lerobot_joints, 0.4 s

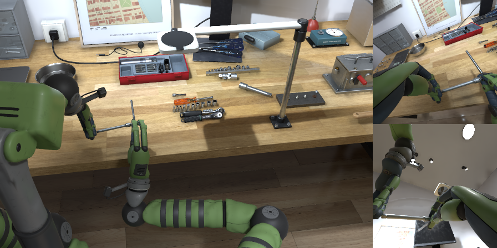R joints 1 95 63 123 -60 -97 -65, 422 254 904, 68 67 30, 2 -43 90, 5, tips 16 31 147, 23 54 144, 6 49 143. L joints 38 -44 29 134 -21 54 55, 321 333 902, 8 -14 -99, -52 -85 8, 0, tips 15 -38 145, 24 -47 144, 6 -46 144. Torso joints 167. Camera -140 -351 1628, 60 45 -66, 60 -80 0
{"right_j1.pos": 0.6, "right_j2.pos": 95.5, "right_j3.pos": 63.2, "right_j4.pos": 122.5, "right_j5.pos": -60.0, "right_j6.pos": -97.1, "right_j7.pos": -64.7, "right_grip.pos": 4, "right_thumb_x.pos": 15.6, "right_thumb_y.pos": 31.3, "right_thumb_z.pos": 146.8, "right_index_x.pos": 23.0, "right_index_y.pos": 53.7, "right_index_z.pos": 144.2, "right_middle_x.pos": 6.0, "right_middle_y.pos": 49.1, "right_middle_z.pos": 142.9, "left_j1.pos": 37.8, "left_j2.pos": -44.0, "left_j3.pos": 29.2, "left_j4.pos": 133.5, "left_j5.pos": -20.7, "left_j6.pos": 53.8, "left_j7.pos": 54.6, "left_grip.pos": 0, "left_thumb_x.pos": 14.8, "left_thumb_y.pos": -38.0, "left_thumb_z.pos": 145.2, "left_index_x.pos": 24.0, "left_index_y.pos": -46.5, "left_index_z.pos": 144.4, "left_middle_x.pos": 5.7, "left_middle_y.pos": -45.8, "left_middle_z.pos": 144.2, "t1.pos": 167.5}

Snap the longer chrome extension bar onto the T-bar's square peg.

{"right_j1.pos": 0.6, "right_j2.pos": 95.5, "right_j3.pos": 63.2, "right_j4.pos": 122.5, "right_j5.pos": -60.0, "right_j6.pos": -97.1, "right_j7.pos": -64.6, "right_grip.pos": 0, "right_thumb_x.pos": 17.9, "right_thumb_y.pos": 45.0, "right_thumb_z.pos": 145.9, "right_index_x.pos": 20.5, "right_index_y.pos": 40.5, "right_index_z.pos": 138.2, "right_middle_x.pos": 5.8, "right_middle_y.pos": 49.2, "right_middle_z.pos": 143.1, "left_j1.pos": 38.5, "left_j2.pos": -43.3, "left_j3.pos": 30.9, "left_j4.pos": 133.0, "left_j5.pos": -20.5, "left_j6.pos": 53.9, "left_j7.pos": 55.7, "left_grip.pos": 0, "left_thumb_x.pos": 14.8, "left_thumb_y.pos": -36.0, "left_thumb_z.pos": 144.2, "left_index_x.pos": 23.9, "left_index_y.pos": -44.9, "left_index_z.pos": 143.6, "left_middle_x.pos": 5.7, "left_middle_y.pos": -44.5, "left_middle_z.pos": 143.5, "t1.pos": 167.5}
